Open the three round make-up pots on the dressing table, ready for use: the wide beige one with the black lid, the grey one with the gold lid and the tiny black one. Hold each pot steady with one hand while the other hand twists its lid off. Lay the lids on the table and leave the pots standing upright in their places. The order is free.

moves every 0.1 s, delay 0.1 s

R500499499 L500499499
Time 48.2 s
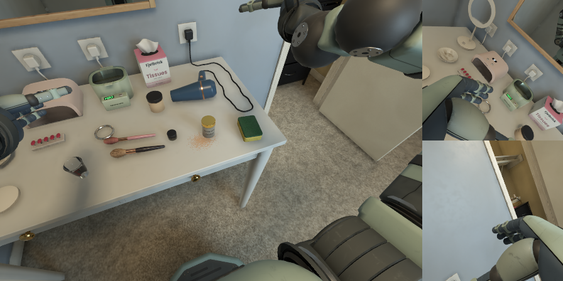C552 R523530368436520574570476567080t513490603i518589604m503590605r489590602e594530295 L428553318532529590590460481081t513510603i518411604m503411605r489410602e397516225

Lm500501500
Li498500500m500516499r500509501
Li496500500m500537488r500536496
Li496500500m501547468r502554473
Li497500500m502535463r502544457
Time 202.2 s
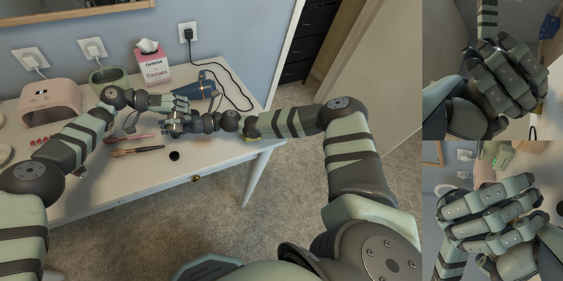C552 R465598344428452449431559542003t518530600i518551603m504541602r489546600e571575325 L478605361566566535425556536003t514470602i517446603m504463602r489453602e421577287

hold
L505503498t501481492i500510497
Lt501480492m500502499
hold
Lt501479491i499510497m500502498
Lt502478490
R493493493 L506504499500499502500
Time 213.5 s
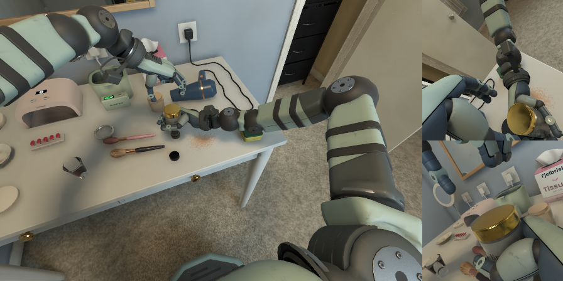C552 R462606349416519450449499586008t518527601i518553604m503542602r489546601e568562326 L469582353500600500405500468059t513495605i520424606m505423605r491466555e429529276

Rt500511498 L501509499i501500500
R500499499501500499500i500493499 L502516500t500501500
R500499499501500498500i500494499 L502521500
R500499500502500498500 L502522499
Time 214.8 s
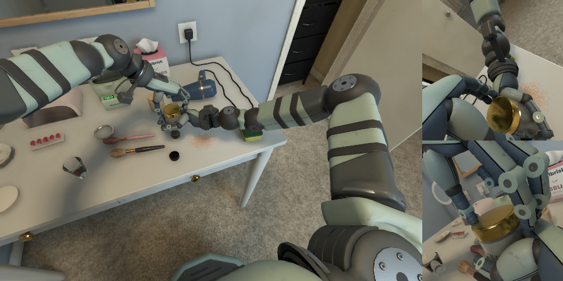C552 R462607349416522450449499586009t518526602i517553604m503543603r489546601e568561326 L470595354500600500405500468057t513495605i520426606m505426605r491466555e430533279

Lt500496500i500504500m500505500
Lt500496500i500504500m500505500
Lt500496500i500504500m500505500
Rm500498499 Lt500496500i500504500m500505500
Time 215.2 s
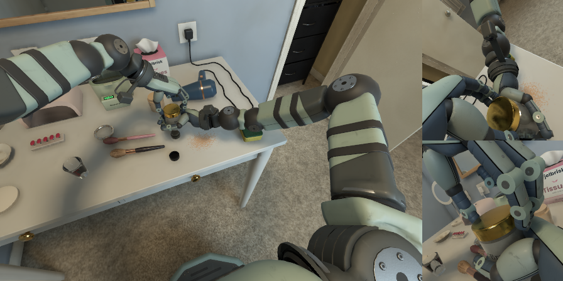C552 R462607349416522450449499586009t518527602i517553604m503543603r489546601e568561326 L470595354500600500405500468046t513490605i519431606m505433605r491466555e430533279

Lt500501500i500505500m500505500
Li500505500m500505500
Li500505500m500499500
Li500506500
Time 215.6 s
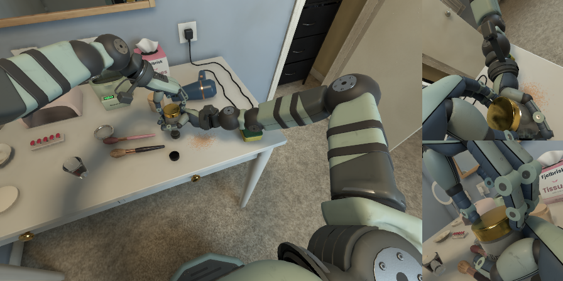C552 R462607349416522450449499586008t518527602i517553604m503542603r489546601e568561326 L470595354500600500405500468043t513492605i520437606m505436605r491466555e430533279

Lt500495499i500503499m500503499
Lt500487499i500506499m500507499r500499498
Lt501480497i499509498m500510498r500500497
Lt501484498m500507498
Lt501487498i499508498r500500498
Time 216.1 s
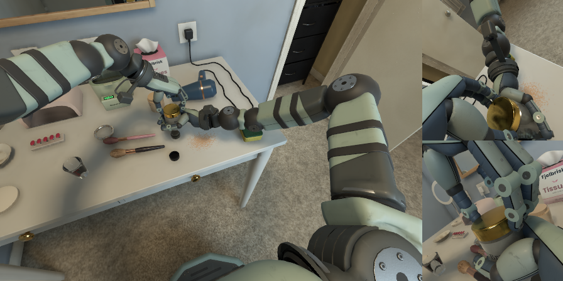C552 R462607349416522450449499586008t518527602i517553604m503542603r489546601e568561326 L470595354500600500405500468039t512489604i520437605m505438605r491466553e430533279

Lr500500498
Lr500500498
Rt500511497i500494499 Li499507499m500506499r500500498
Rt500505499i500497500m500499500
Rt500499500i500501500m500501500r500501500 Lt501487499r500499498
hold
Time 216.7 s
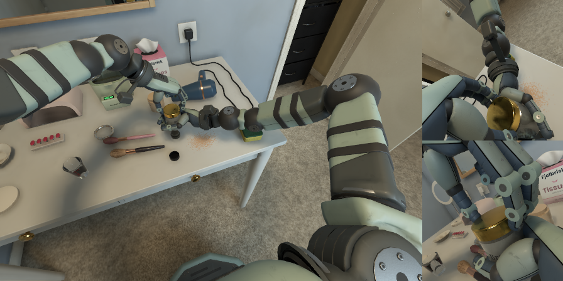C552 R462607349416523450449499586011t518525602i517555604m503543603r489546601e568561326 L470595354500600500405500468039t513489604i520437605m505438605r491466549e430533279

Rm500501500
Rt500501500i500499500m500501500r500501500 Lm500506498r500499498
Rt500499500i500501500m500502500r500503500
Rt499495501i500506501m500508501r500508500
Rt497490502i500512501m500516502r500514500
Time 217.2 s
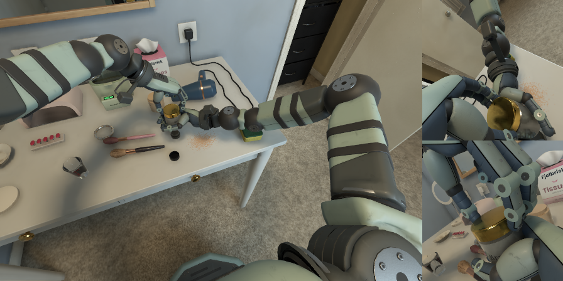C552 R462607349416522450449499586018t518521602i517558604m503546603r489551601e568561326 L470595354500600500405500468039t512490605i520438605m505438605r491464547e430533279

Rt495484502i500518501m500520502r500517501
Rt494481501i500520499m500520501
Rt495481499i500513499m500516500r500513500
Rt499492500i500505500m500510500r500511500
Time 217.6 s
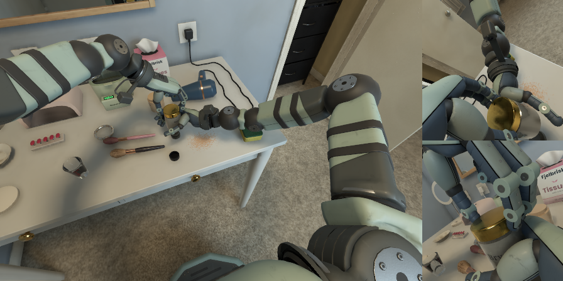C552 R462607349416522450449499586061t512501604i517580604m503570605r489568602e568561326 L470595354500600500405500468039t513490605i520438605m505438605r491464547e430533279

Rt501500500i500499501
Rt501504501i500497501m500502500
R503499500i500496500
R507498503t500502500
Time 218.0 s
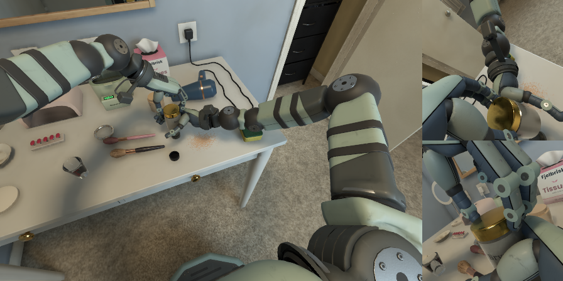C552 R463607349416522450449499586063t512501605i517578605m503575605r489576602e568561325 L470595354500600500405500468039t513490605i520438605m505438605r491464547e430533279

R512495507502498497500i501498500
R515490509504495493500t500501500
R514489509504493492500t500501500i500499500
R510490507504493492500
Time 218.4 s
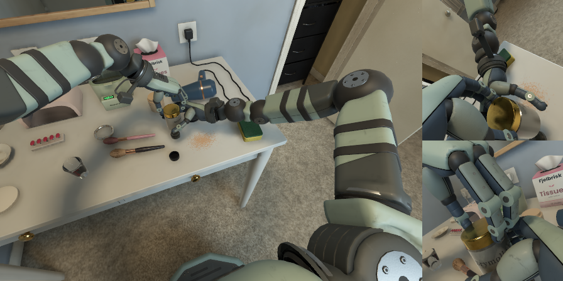C552 R469604353421531446444499583060t512502604i518576605m503575605r489576602e571556324 L470595354500600500405500468039t513490605i520438605m505438605r491464547e429533279

R505494503503496494500
R502497500
hold
Ri500499500m500499500
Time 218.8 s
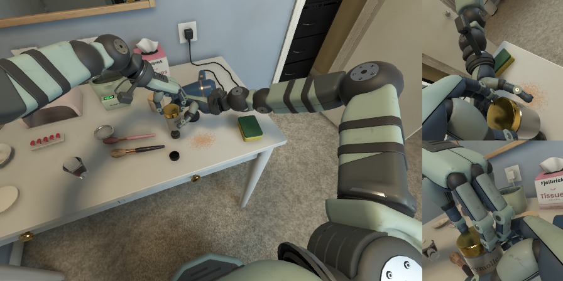C552 R470603354425536445441500580060t513503604i517575605m503575605r489576602e571553323 L470595354500600500405500468039t513490605i520438605m505438605r491464547e429533279

Rt500504500i500495500m500496500r500496500
Rt500505500i500494500m500495500
Rt500505500i500494500m500495500r500495500
Rt500505500i500495500m500495500r500495500
Rt500504500i500495500m500495500r500495500
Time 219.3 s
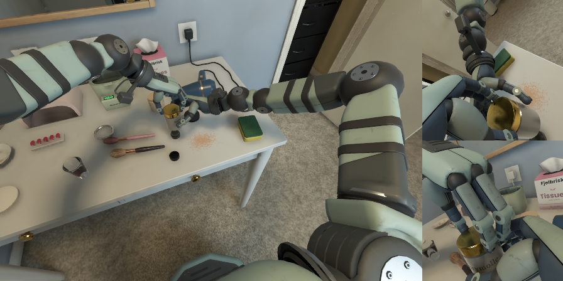C552 R470603354425536445441500580049t513508604i517569605m503570605r489572602e571553323 L470595354500600500405500468039t513490605i520438605m505438605r491464547e430533279

Rt500504500i500495500m500495500r500495500
Rt500499500i501500500m500495500r500495500
Rt500505500i500498500m500499500r500494500
Rt500514498i500494499m500498499
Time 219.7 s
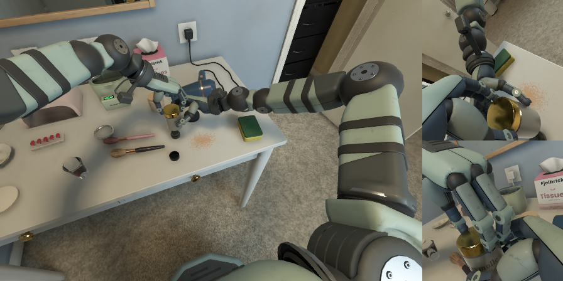C552 R470603354425536445441500580045t513509605i518566605m503566606r489566602e571553323 L470595354500600500405500468039t513490605i520438605m505438605r491464547e429533279

Rt501521497i499489499m500496499
Rt501521497m500495499r501496499
Rt501522496i500488498m501493498
hold
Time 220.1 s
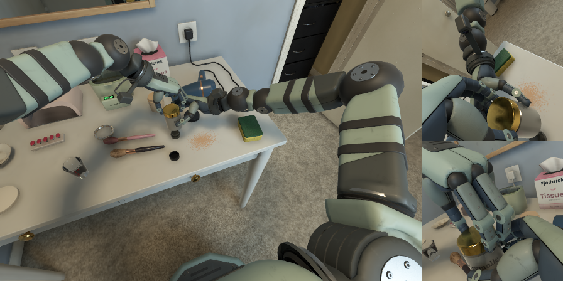C552 R470603354425536445441500580042t513511605i517565605m503566605r489564602e571553323 L470595354500600500405500468039t512490605i520438605m505438605r491464547e429533279

hold
Rm500494499
Le496505502
Lt502486498r500499500
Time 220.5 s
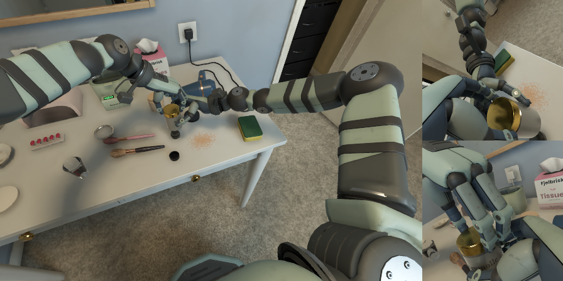C552 R470603354425536445441500580042t513511605i518565605m504565605r490564602e571553323 L470595354500600500405500468039t512490605i520438605m505438605r491464547e429533279

Le495506502
L500500499500498500500
R500499499500504500500 L500499499500491500500
R500499498500509500500 L499499499501481500500
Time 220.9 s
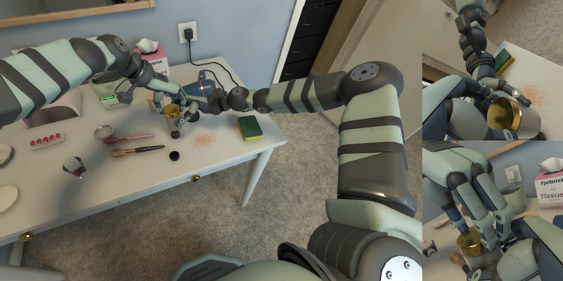C552 R470603354425536445441500580042t513511605i518565605m503565605r490564602e571553323 L470595354500600500406500467039t513489604i520438605m505438605r491463547e427534279

R500498497500514500500 L499498498501471500500
R500498496500517500500 L499498498500465499500
R501498496500519500500 L499499499500461499500t503485498e500488491
R501500496500520500500 L500500499501459500500t503483498i499508499m500507498
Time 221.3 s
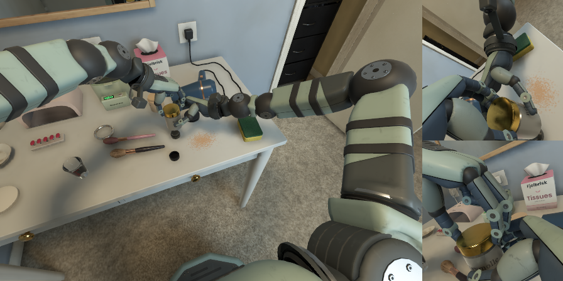C552 R470603354415536462460500591042t513511605i518565605m503565605r490564602e575551321 L470594354500600499430500429039t512489604i520438605m505438605r491463547e426527274

R500499496500520500500e504500498 L499499499501459500500t503485498i499507499
R500499496500520500500 L499499499501460500500t503483498i499508499
R500499496500519500500 L499499499501460500500t503481497i499509498m500508497
R499499496500519499500 L499499500501459500500t503480497i499510498m500509497
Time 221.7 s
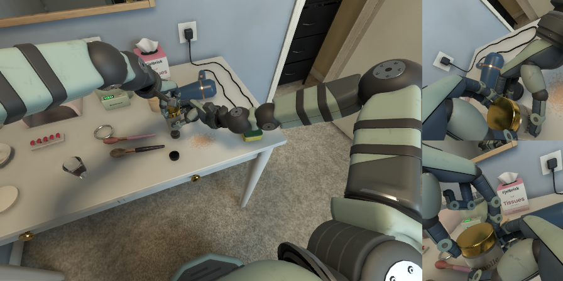C552 R471602354408536485484500599042t512511604i518565605m503566605r490564602e576550320 L470594354500600500475500403039t512489604i520438606m505438605r491463547e431523272

R499499497500519499500 L499499500501460499500e535505511
R498500496500519500500 L499499500501462499500
R498500496500516500500 L499499499501467500500
R499500496500512500500 L500499499501475500500e529514510
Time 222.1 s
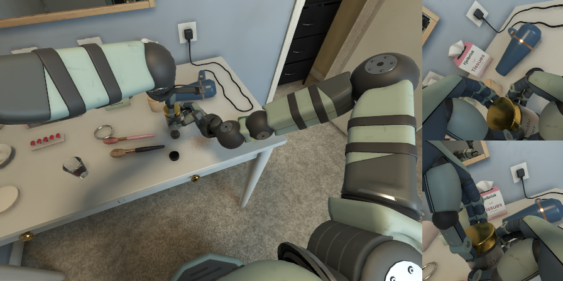C552 R471603354408536514515500599042t513511604i518565605m503566605r490564602e568548322 L469594354500600500538500407038t512490604i520438605m505439605r491463547e449524275

R499499497 L500499499500486500500
R498500498500502500500 L499500499500495500500
hold
R499500498
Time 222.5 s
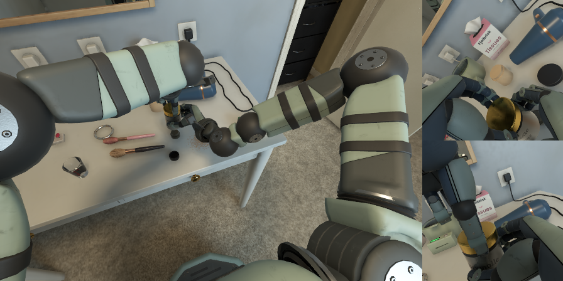C552 R470602354409536522523500597042t513511604i518566605m503566605r490564602e566547323 L469594354499600500554500416038t512490604i520438605m505439604r491463547e453526277

Lt503485498i499507498m500506498
Lt501495500i500502500m500502500
Lt500501500i500499500m500499500
hold
L500499499i500499500m500499500
Lt501500500i500499500m500499500
Lt501502500i500497500m500497500
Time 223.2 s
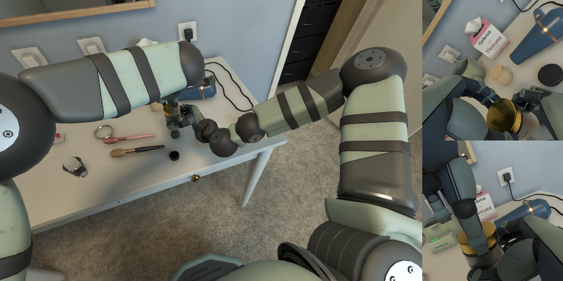C552 R470602354409536521523500597042t514511604i518566605m503566605r490564602e566547323 L469594354500600500554500416042t511492604i520437605m505437605r491463547e453526277

Lt501505500i500491500m500490500r500501502
Lt501506500i500490500m500490500r500502505
Lt500503500i500493500m500493500r500502505
Lt500499500r500502505
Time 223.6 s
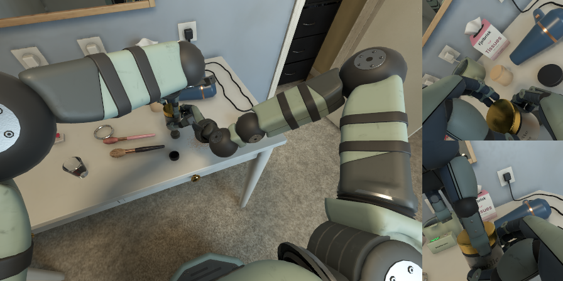C552 R470602354409536521523500597042t514511604i518566605m503566605r490564602e566547323 L470594354500600500554500416056t512497604i520428606m505428605r491465550e453526277

R500499499 Lt500497500r500501504
R500499499500499500500 L499500499500501500500
R500499500500495500500 L499500499500511500500
R500499501500489500500 L500500498500524500500r500500501
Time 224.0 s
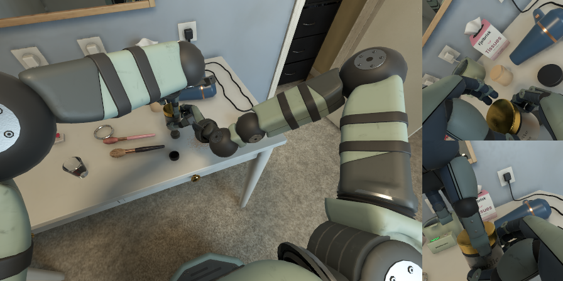C552 R470602354409536521522500597042t514511604i518566605m503566605r490564602e566547322 L470594355500600500553500415056t513495604i520427606m505427605r491466554e453526277

R499499501500482500500 L500499498500537500500
R499498502501478500500 L500499498499545500500
R499498502501477500500 L500499499499548500500
R500499502500477500500 L500499499500548499500
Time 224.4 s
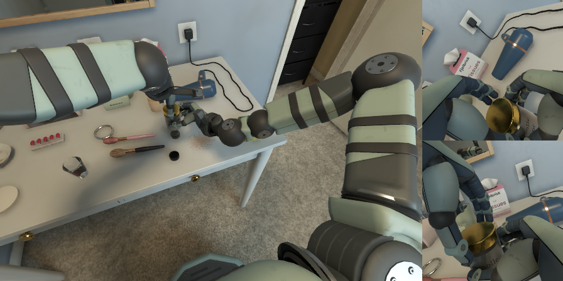C552 R470602354407536495495500600042t514511604i518566605m503566605r490564602e574549321 L470594355499600499498499400055t513495604i520427606m505427605r491466555e433523273

R500499501500480500500 L499499498500541499500e470512502
R500499500500485500500 L500499498500531500500t500498500i500501500m500502501
R500499498500491500500 L500499499500518500500t500495500i500504500m500505501
R500499498 Lt500495500m500505500
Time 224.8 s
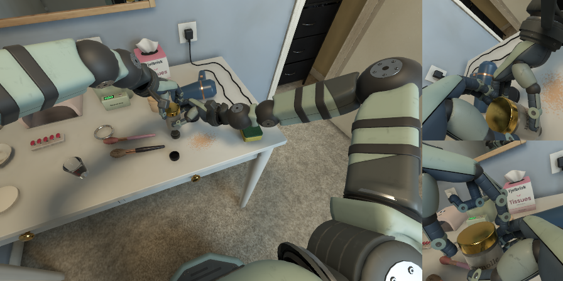C552 R471603354411536472470500595042t514511604i518566605m503566605r490564602e575550320 L470594354500600500447500415054t513494604i520427606m505428605r491466555e425527273

Lt500495500i500504500m500505500
Lt500495500i500504500m500505500
Li500505500m500505500
Lt500501500i500505500m500505500
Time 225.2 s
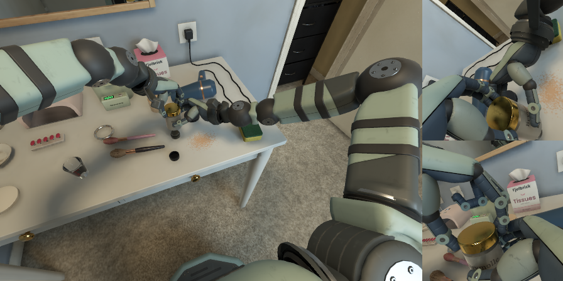C552 R471603354412536470468500595042t514511604i518566605m503566605r490564602e575550320 L470594354500600500445500417044t513489604i520432606m505434605r491466555e425527273

Rt499521496m501493498r500497500 Li500505500m500500499
Li500506500
Lt500496500i500502500m500502500
Lt501487499i499505499m500507499r500500499
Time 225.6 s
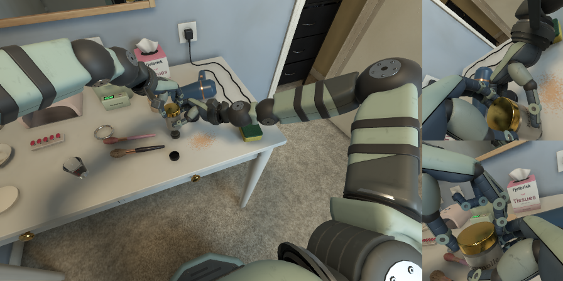C552 R470603354412536470468500595042t513511604i518565605m504566605r490564602e575550320 L470594355500600500445500417043t513491605i520437606m505435605r491466555e425527273

Lt501480497i499508498m500510498r500500497
R500499499500501500500 L500500498501498500500
R500499498500506500500 L500499498501488500500t501481497i499510498m500509498
R500499497500511500500 L499499498500476500500r500500498
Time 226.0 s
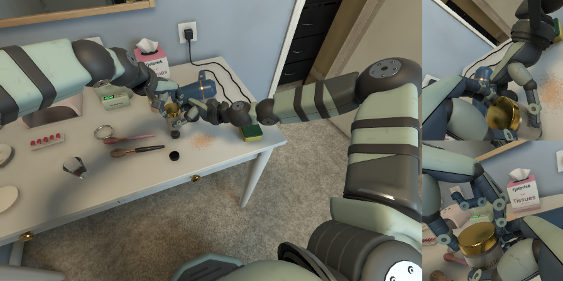C552 R471603354411536472470500595042t512511604i518565605m504566605r490565603e575550320 L470594354500600500448500415039t512488604i520437605m505437605r491466553e425526273

R500499496500517500500 L499498499500464500500t503480497i499511498m500510498r500500498
R500499496500522500500 L499498499500456500500t503479496m500510497r500500498
R500499496500524500500t502521496i499488498r500496499 L499499499501452500500r500500498
R499500496500523499500 L499499499501452500500t504478496r500499498
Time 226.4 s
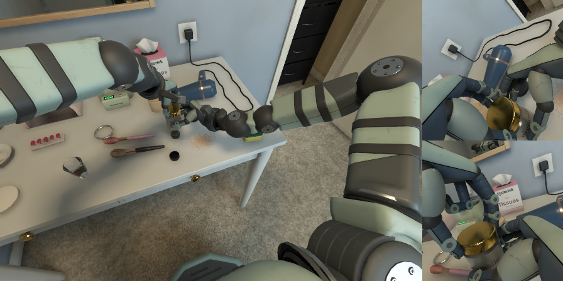C552 R471603354407536492492500600042t512511604i518565605m504566605r489565603e574549320 L470594354500600499491499400038t511489604i521438605m505438605r491466551e433523273

R499500496500520500500e481495506 L499498499501459500500
R499499497501515500500 L499498499501468500500
R499499497501509500500 L499497499500481500500r500499498e521512508
L500496499
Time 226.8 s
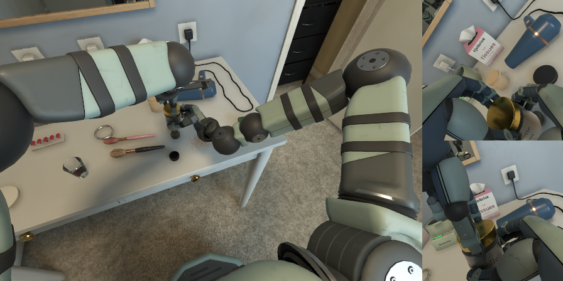C552 R471603354409536521522500598042t514511604i517566605m504566605r489564602e566547323 L469594354499600500552501415038t512489605i521438605m505438605r491465549e452526277

Rt498521496
hold
hold
L500496499
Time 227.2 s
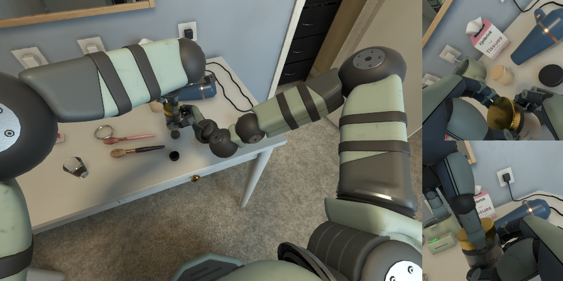C552 R471603354409536522524500597042t514511604i517566605m504566605r489564602e566547323 L470593354500600500554500416038t512489605i521438605m505438605r491465547e453527277

Rt498519497 L499493498t503479496i498510498r500499500
R501499500500501500500 L496489496500501500500
R505500501500503500500 L492489491500502500500t502480497m500508498
R515501504500507499500i500490499m500494499 L484495482500505499500
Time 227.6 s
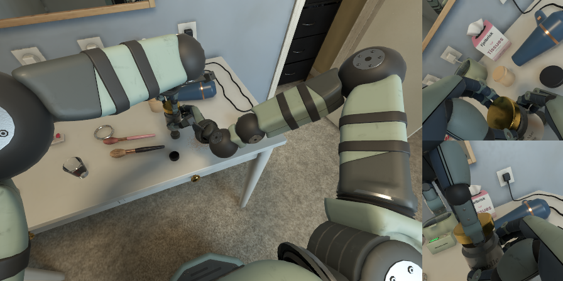C552 R471603354409536522524500597042t513511605i517565605m504566605r489564602e566547323 L469591354499600500554500416038t513489605i520438605m505438605r491464547e452526276

R523503507500512499500t500519497 L477502473500507499500
R526504509500514500500 L473508469500508500500
R527505509500515500500e514525503 L473512468500509500500e454495485
R528506508500515500500e518543505 L473515469500509499500e454500486
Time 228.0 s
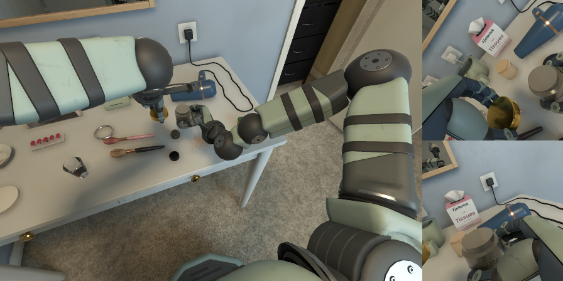C552 R481605358415536537540500592042t513511605i518565605m504566605r489564602e571551323 L459592343500600500544500410039t513489605i520438605m505438605r491464547e433519269

R527508509501514500500e516553504 L474517471500508499500e458502485
R523509508501512499500e513557501 L476518472500507500500e464504486
R520511507500511499500e511553497 L478520474500507500500t501481497i499509498
R516517505500509500500e499518501 L482525479499506500500
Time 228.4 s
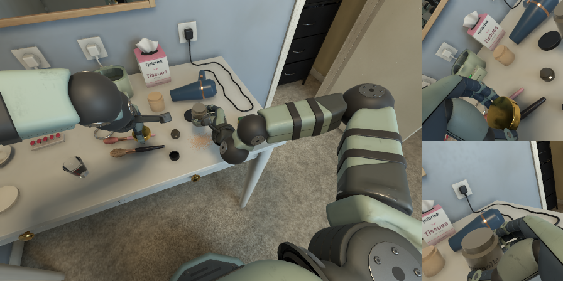C552 R491608362422536552555500583042t513511605i518565605m504565605r489564602e576568323 L450598333500600501534500406038t513489605i520438605m505438605r491464547e420519264

R510524502501506500500e484486507 L486532484499504500500
R504525501 L491538491
R502526500 L496543496
R501520500 L500541498
